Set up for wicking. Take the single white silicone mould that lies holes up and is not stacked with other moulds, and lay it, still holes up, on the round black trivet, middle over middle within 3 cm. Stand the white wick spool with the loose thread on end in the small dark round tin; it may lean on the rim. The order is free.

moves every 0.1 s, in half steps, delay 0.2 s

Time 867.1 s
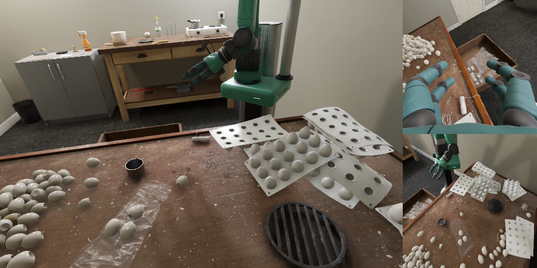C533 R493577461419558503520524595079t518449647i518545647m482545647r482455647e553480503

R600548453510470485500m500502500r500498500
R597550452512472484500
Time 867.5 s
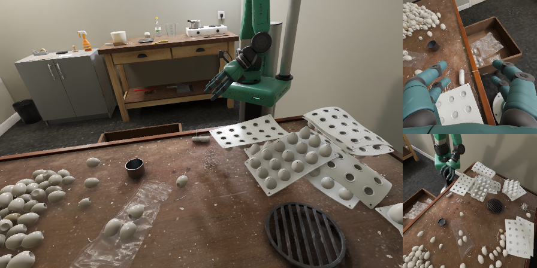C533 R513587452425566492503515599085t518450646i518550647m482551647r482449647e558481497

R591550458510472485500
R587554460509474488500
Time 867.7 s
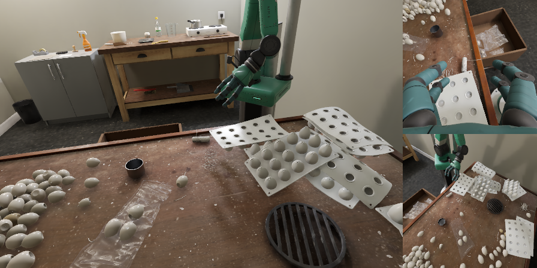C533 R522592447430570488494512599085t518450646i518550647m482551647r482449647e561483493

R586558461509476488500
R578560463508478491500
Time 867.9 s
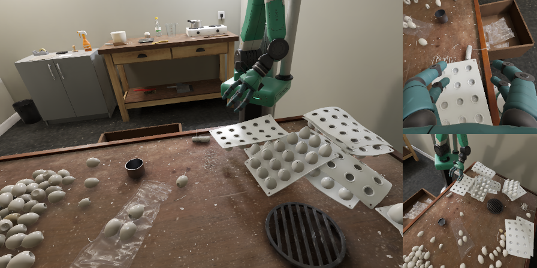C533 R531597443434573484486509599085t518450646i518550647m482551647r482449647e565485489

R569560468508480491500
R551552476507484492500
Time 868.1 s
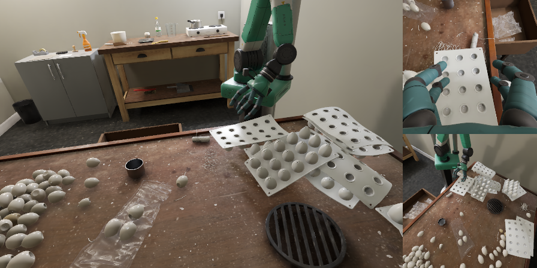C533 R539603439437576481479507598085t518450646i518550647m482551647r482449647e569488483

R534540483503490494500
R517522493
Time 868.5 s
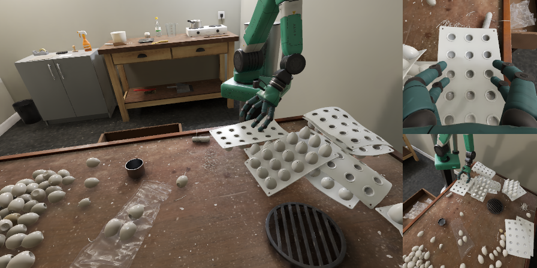C533 R547611435442579479471504596085t518450646i518550647m482551647r482449647e574492476

hold
hold
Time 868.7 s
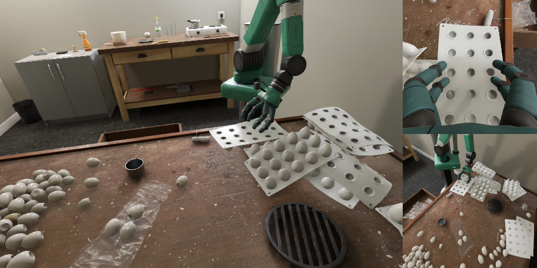C533 R547611435442579479471505596085t518450646i518550647m482551647r482449647e574492476

R491508496
R483518494
R476532490
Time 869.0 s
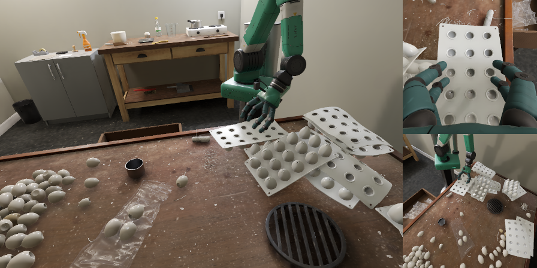C533 R547611435442579479471505596085t518450646i518550647m482551647r482449647e574492476

R479538491499500498500
R484536495
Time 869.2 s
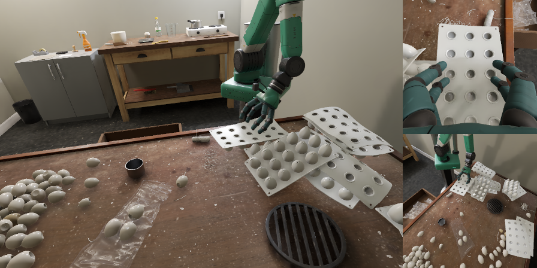C533 R545614434442579479472505596085t518450646i518550647m482551647r482449647e573494473

R492528498
R497518499
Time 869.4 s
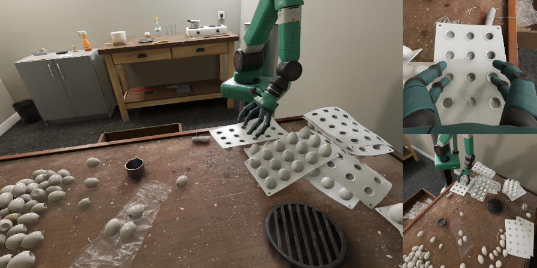C533 R543618434442579479472505596085t518450646i518550647m482551647r482449647e572497469

R499512498t500506500i500495500m500495500r500505500
Rr500505500
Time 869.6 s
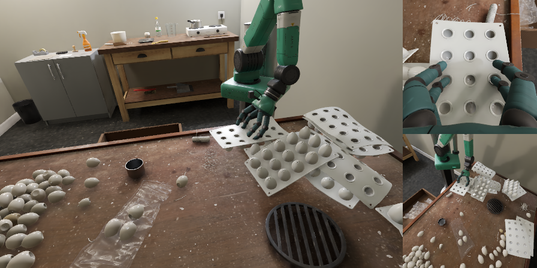C533 R542620434443579478472506596085t518450646i518550647m482550647r482450647e572498468

R502510499501500502500m500495500r500505500
Ri500496500m500500501r500500501
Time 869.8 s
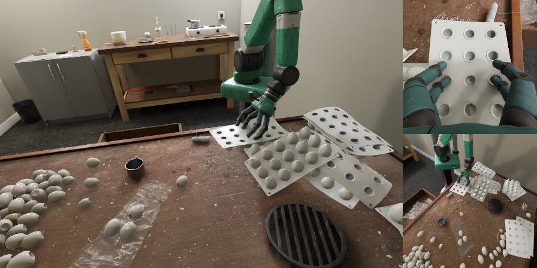C533 R542620434443579478472506596079t518453646i518548647m482549647r482452646e572498467

R502510499m500500501
Rt500497500i500499500m500499500r500501500
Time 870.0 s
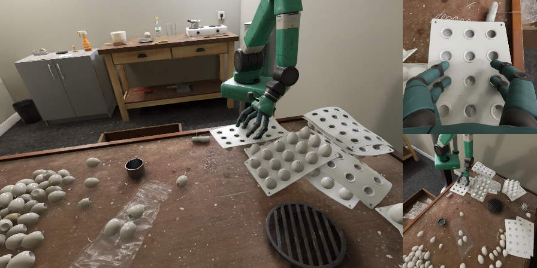C533 R542620434443579478472506596075t518455646i518546647m482549646r482452646e573498467

Rt500504500i500490499m500488499r500512499
Rt500514499i500478497m500475498r500525498
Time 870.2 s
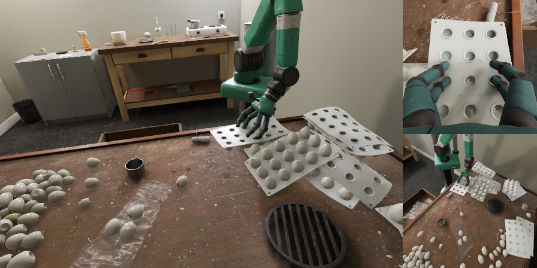C533 R542620434443579478472506596073t518455646i518544647m482549647r482452647e572498467

Rt500523497i500467493m500463494r500537494
Rt500496501i500509501m500495501r500504501
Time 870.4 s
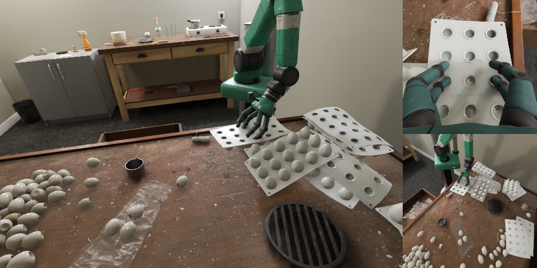C533 R542620434443579478472506596066t518457646i518539646m482548646r482453646e572498467

R502504499m500494501
R502496499t500487501r500504501
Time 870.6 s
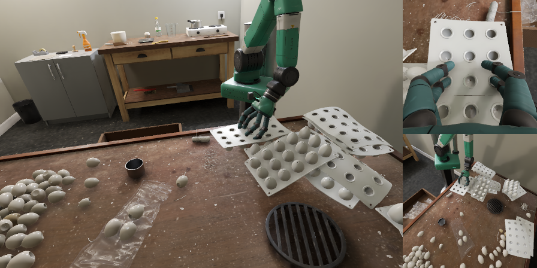C533 R542620434443579478472506596032t518472645i518519643m482548646r482454646e572498467

R502476499m500493500r500505500
R502452499m500492500r500506500
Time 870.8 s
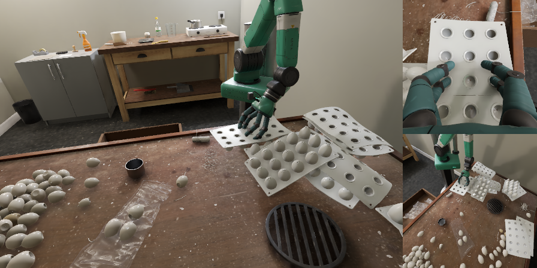C533 R542620434443579478472506596063t518459647i518538647m482548647r482453647e572498468

R500426500m500491500r500507500
R500410500m500490499r500508500
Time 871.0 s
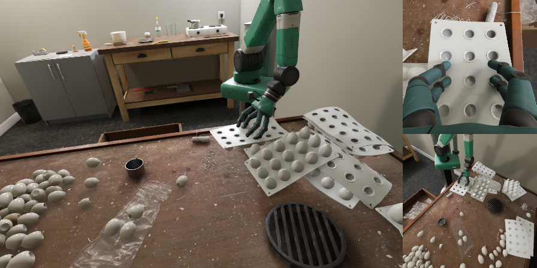C533 R542618434443579479472506596069t518457647i518542647m482548647r482453647e572495471

R500398500m500489499r500509500
R500396500m500489499
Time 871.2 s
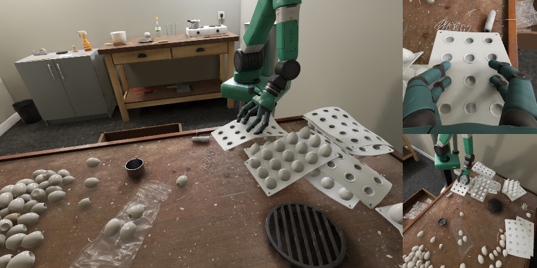C533 R542610433442579478472506596070t518457647i518543647m482548647r482453647e570490479

R500402500m500488499r500510500
R500414500m500488499r500511499
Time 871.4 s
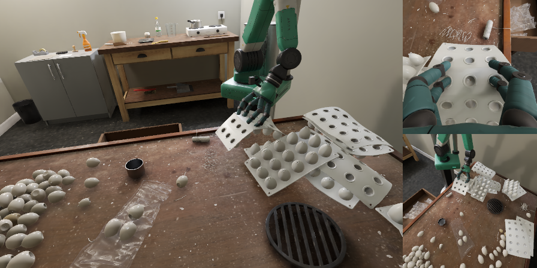C533 R542600434442579478472506596070t518457647i518543647m482547647r482452647e567485488

R500434500m500487499r500512499
R500456500r500513499
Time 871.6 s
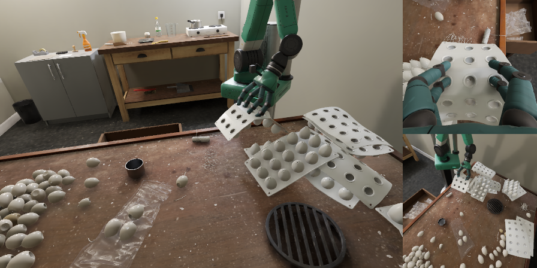C533 R542591434442579478472506596070t518457647i518543647m482547646r482452647e565482495

R500476500m500486499r500514499
Rr500515499
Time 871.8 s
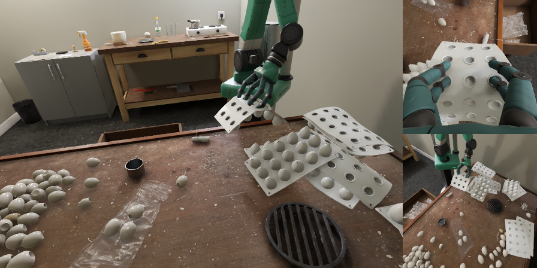C533 R542585434443579478472506596070t518457647i518543647m482547646r482452647e564481499

Rm500485499
Rm500484499r500516499
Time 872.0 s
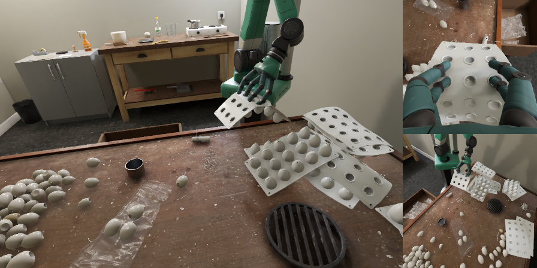C533 R542583434442579479472505596070t518457647i518543647m482547646r482452646e564481500

Rr500517499
R499498498500498500500m500483499
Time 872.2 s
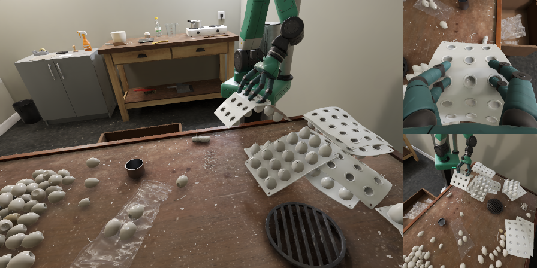C533 R542583434442579479472505596070t518457647i518543647m482547646r482453646e564481500

R498494492498490501500r500518499
R495486482498482504500m500482499r500519499
R487476466496476505500r500520498
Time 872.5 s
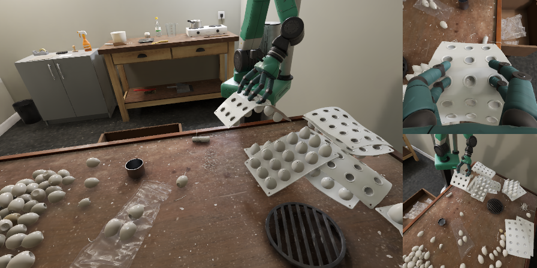C533 R542583433442579478471505596070t518457647i518543647m482547646r482453646e564481500

R481466451494474506500m500481498r500520498
R473458437492472507500m500480498r500521498
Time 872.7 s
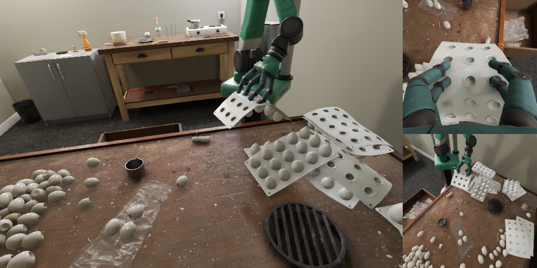C533 R541581431443578473464506593070t518457647i518543647m482547647r482453647e563480501

R472454431491470508500m500479498
R475454424489468509500m500478498r500522498
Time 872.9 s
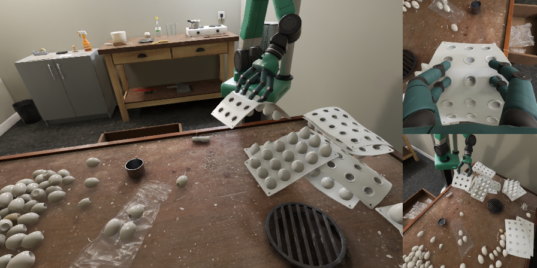C533 R539578426444576467456507590070t518457647i518543647m482547647r482453646e562480502

R481460421489466509500
R487466420491464508500m500477498r500523498
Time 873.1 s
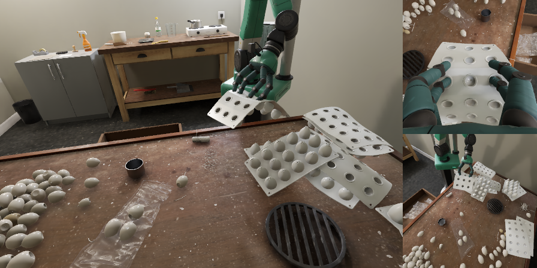C533 R536573418446574459447508584070t518457647i518543647m482547647r482453646e561480503

R492472417492462507500
R497480414491462505500m500476497r500524497
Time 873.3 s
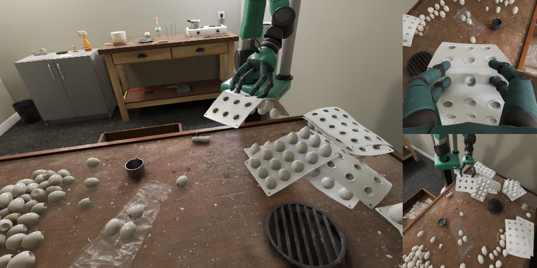C533 R535569411449571450437509577070t518457647i518543647m482547647r482453646e559480502

R504490410491462505500m500475497
R511498409493460504500r500525497
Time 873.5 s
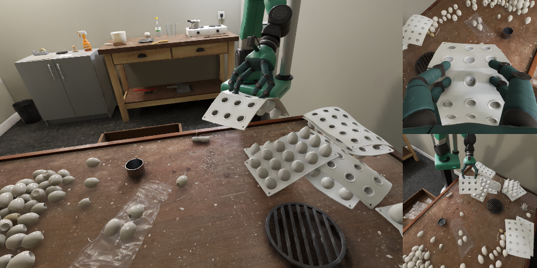C533 R534567402455568443428509568070t518457647i518543647m482547647r482454647e558481499

R517504408495460503500m500474497
R518506407495460503500m500473497r500526497
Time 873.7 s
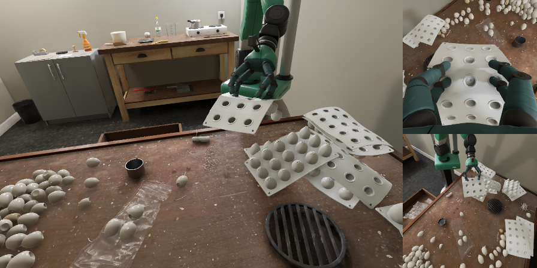C533 R535566393462566435419510558070t518457647i518543647m482547647r482454646e557482495

R521508403495460503500
R521510403495460503500m500472496r500527496
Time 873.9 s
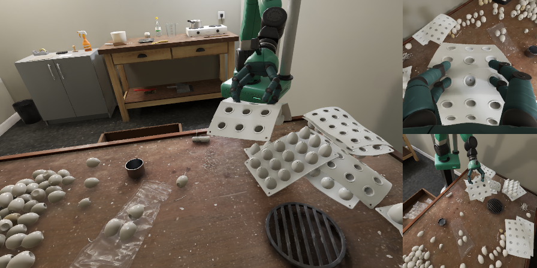C533 R536566384470565430412510547070t518457647i518543647m482547647r482454646e556484489

R523510402495460503500
R523510402495460503500m500471496r500528496
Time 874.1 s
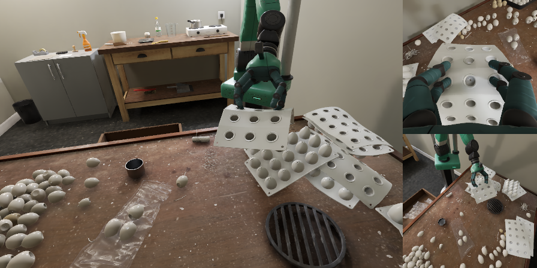C533 R538567374479563426407509534070t518457647i518543647m482547647r482454646e554487483

R523508402495460503500
R521508403495462503500m500470495r500529496
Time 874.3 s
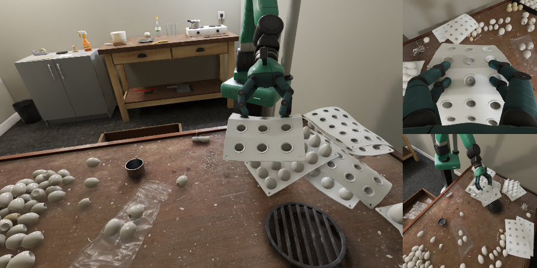C533 R541569365488562423403509521070t518457647i518543647m482547647r482454646e553491476

R523508402492464502500
R524514404492466502500m500469495r500530496
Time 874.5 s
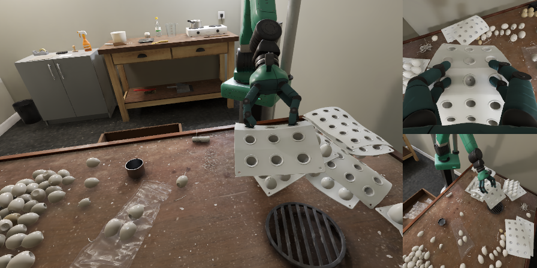C533 R543570356498561421401508508070t518457647i518543647m482547647r482454646e551495469

R527522406492468502500m500468495r500530495
R534544421498470504500r500531495
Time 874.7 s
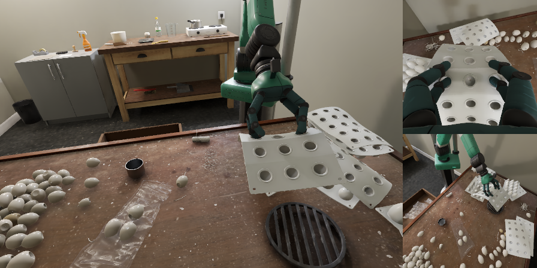C533 R545571347507559420400507496070t518457647i518543647m482547646r482454646e549501462

R540566436502474503500m500467494
R544584459506478503500r500532495
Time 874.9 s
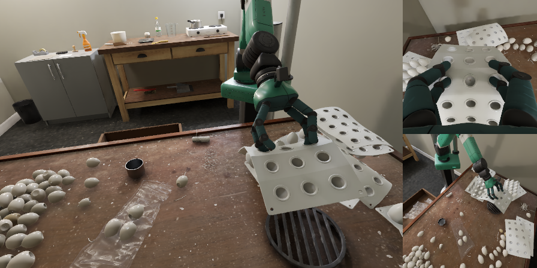C533 R548574338515558420401505485070t518457647i518543647m482547647r482454646e548508455

R544592475509480504500m500466494
R539588483509486504500r500533495
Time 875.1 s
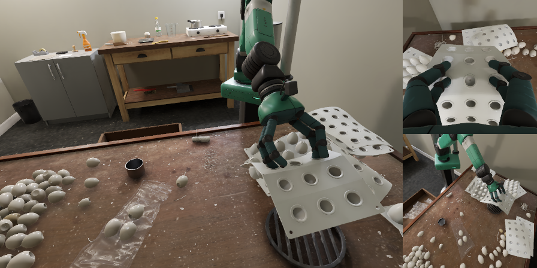C533 R552581332521560422403504477070t518457647i518543647m482547647r482454646e548516449

R530584476506490503500m500465493r500533494
R522576467506494503500r500534494
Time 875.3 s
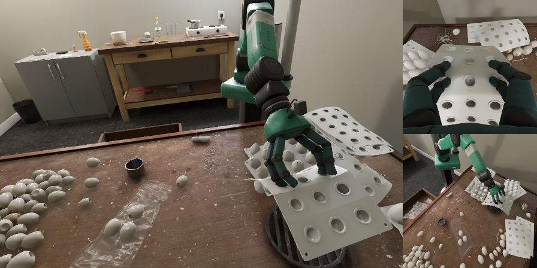C533 R556590331525562426404503471070t518457647i518543647m482547647r482454646e548521445

R518568462m500464493
R515558466506498503500r500535494
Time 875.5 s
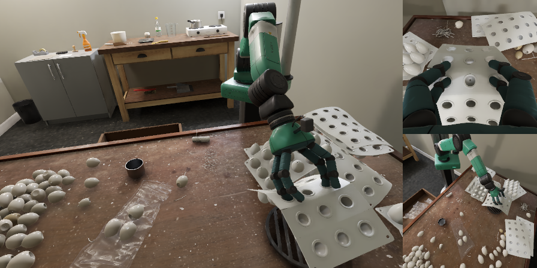C533 R559598328526564428405503468070t518457647i518543647m482546647r482454646e549528441

R510556473508498502500t500497500i500503500m500466494r500533495
R506546485512500505500r500533494
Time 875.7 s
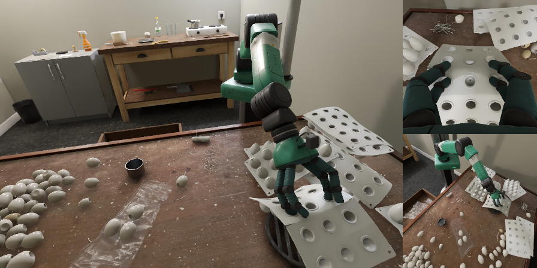C533 R561604324526566430406503467070t518457647i518543647m482546646r482454646e550535437

R502538495514500504500t500495500i500505500m500468495r500530496
R501522502513500507500i500504500m500469495
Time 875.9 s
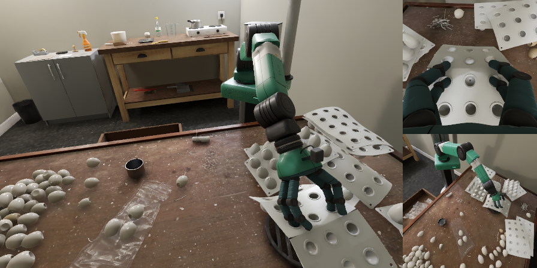C533 R561610322526569432406503467073t518455647i518544647m482546647r482454646e550541435

R499514503512500505500t500495500i500506500m500472496r500527497
R499502503t500489500i500512500m500480500r500518501
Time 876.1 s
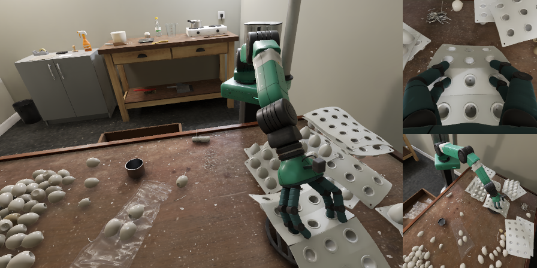C533 R562613322525572435406503467078t518453647i518547647m482546647r482454646e551544434

R499496503i500510500m500482501r500516501
R499492503m500485501r500514501
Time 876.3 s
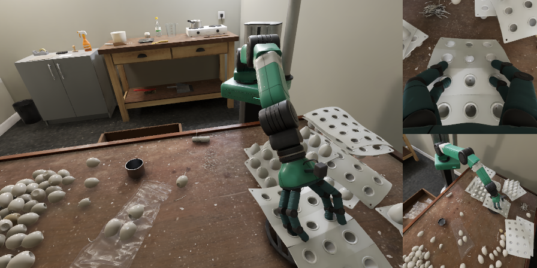C533 R561614322524575438406503467085t518450647i518550647m482547647r482453647e551545433

R498490504m500487501r500512501
R498490504m500490501r500510501
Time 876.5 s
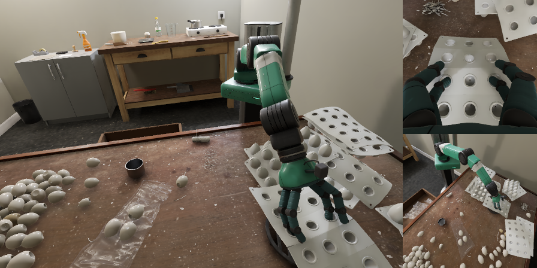C533 R561614323524575439406503467100t518442647i518558647m482546648r482452648e551545433

R499490503m500492500r500508500
R499492503m500495500r500506500
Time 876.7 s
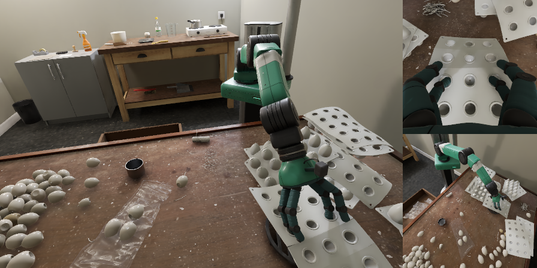C533 R561613323524575439406503467101t518441647i518558647m482546649r482452648e551544434

R501494502m500497500r500504500
R499496503m500499500r500502500
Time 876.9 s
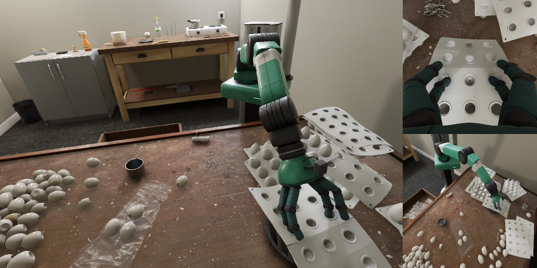C533 R561612323524575438406503467101t518441647i518559647m482547649r482452649e551543434

R500496500m500502499r500500499
Rm500504499r500498499
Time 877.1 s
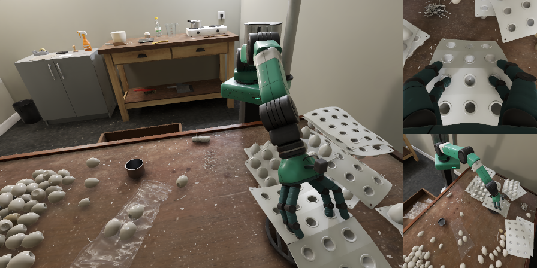C533 R561612323524575438406503467101t518441647i518559647m482547649r482452649e551543434

R500498500m500505499r500496499
Rm500507499r500493499
